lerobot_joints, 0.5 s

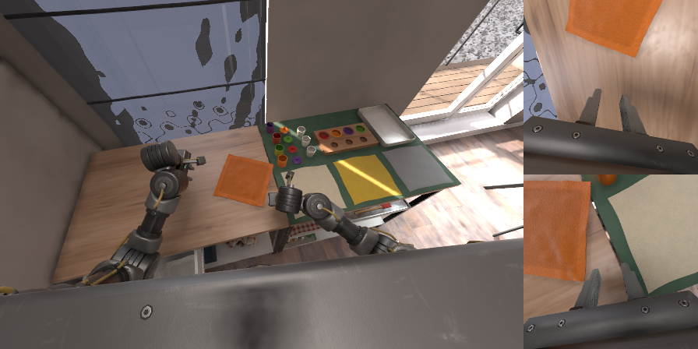R joints 12 18 -45 111 -26 -89 77, 441 -117 803, 45 -3 -89, -7 -100 0, 34. L joints 18 11 -25 111 39 -108 -114, 531 226 901, 34 -3 -94, -92 20 -34, 31. Torso joints 814. Base. Head -6 57. Camera 120 -7 1496, 54 -5 -84, -10 -99 0
{"right_j1.pos": 12.0, "right_j2.pos": 17.6, "right_j3.pos": -44.8, "right_j4.pos": 111.0, "right_j5.pos": -25.7, "right_j6.pos": -89.5, "right_j7.pos": 76.9, "right_grip.pos": 31, "left_j1.pos": 18.4, "left_j2.pos": 11.1, "left_j3.pos": -24.8, "left_j4.pos": 110.9, "left_j5.pos": 39.1, "left_j6.pos": -107.7, "left_j7.pos": -113.7, "left_grip.pos": 28, "t1.pos": 814.0, "forward.pos": 0.0, "left.pos": 0.0, "turn_left.pos": 0.0, "pan.pos": -5.7, "tilt.pos": 57.3}

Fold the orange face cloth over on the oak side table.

{"right_j1.pos": 11.2, "right_j2.pos": 15.0, "right_j3.pos": -40.6, "right_j4.pos": 110.8, "right_j5.pos": -29.9, "right_j6.pos": -90.2, "right_j7.pos": 66.6, "right_grip.pos": 31, "left_j1.pos": 19.1, "left_j2.pos": 9.2, "left_j3.pos": -25.1, "left_j4.pos": 107.3, "left_j5.pos": 38.7, "left_j6.pos": -106.4, "left_j7.pos": -114.0, "left_grip.pos": 28, "t1.pos": 814.0, "forward.pos": 0.0, "left.pos": 0.0, "turn_left.pos": 0.0, "pan.pos": -5.7, "tilt.pos": 57.3}
